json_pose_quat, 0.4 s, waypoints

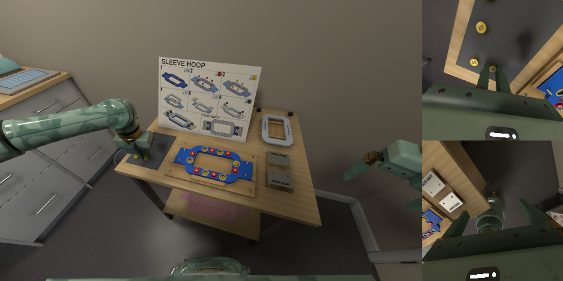R 290 -389 157, 0 0 -100, -59 -81 0, 110. L 483 253 23, 0 0 -100, 0 -100 0, 15. Base. Head -1 48. Camera 164 -1 473, 66 -1 -75, -1 -100 0
{"right": {"position": [0.290, -0.389, 0.157], "rotation": [0.000, -0.951, 0.310, -0.002], "gripper": 0.110}, "left": {"position": [0.483, 0.253, 0.023], "rotation": [0.002, -1.000, 0.002, -0.001], "gripper": 0.015}, "base": [0.000, 0.000, 0.000], "head": [-0.009, 0.846]}

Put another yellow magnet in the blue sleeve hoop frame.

{"left": {"position": [0.477, 0.234, 0.068], "rotation": [0.002, -1.000, 0.001, -0.002], "gripper": 0.011}}
